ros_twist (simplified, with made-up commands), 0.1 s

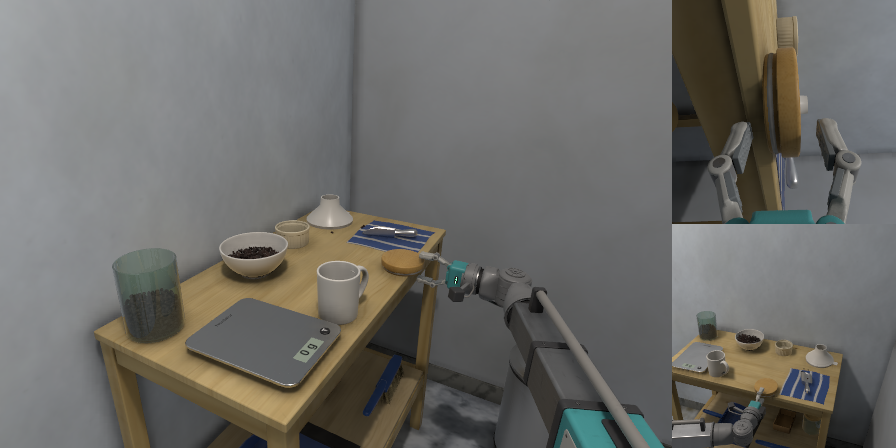R 834 -127 13, 70 72 1, 0 0 100, 48. Camera 62 306 458, 89 -26 -37, -28 -96 1

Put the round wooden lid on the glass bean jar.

twist: {linear: {x: 0.000, y: 0.000, z: 0.000}, angular: {x: 0.00, y: 0.00, z: 0.00}}
gripper: {position: 0.048}
